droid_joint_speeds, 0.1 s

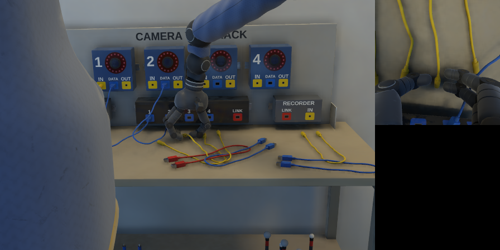R joints 87 43 -111 77 -57 9 24, 899 -352 806, 9 19 -98, -22 96 16, 23, tips 0 -24 159, 15 22 160, -15 22 160. Torso joints 753. Camera -501 -284 1294, 95 -5 -30, -6 -100 -3

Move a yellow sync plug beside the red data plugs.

[0.01, 0.01, 0.00, 0.02, -0.01, -0.01, 0.01, 0.91, 0.000, 0.028, 0.000, 0.000, -0.026, 0.000, 0.000, -0.026, 0.000, 0.000]
